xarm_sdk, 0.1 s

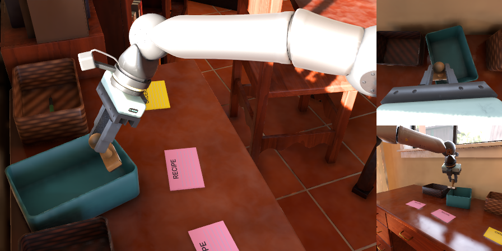R 596 -455 170, 53 1 -85, -4 -100 -3, 29. Camera 726 172 740, -34 -68 -65, -89 45 0
arm.set_servo_cartesian([596.4, -455.2, 170.2, -178.1, -32.2, -3.1])
arm.set_gripper_position(224)

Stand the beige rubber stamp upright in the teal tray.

arm.set_servo_cartesian([617.5, -474.4, 168.0, -178.7, -41.8, -1.7])
arm.set_gripper_position(3)
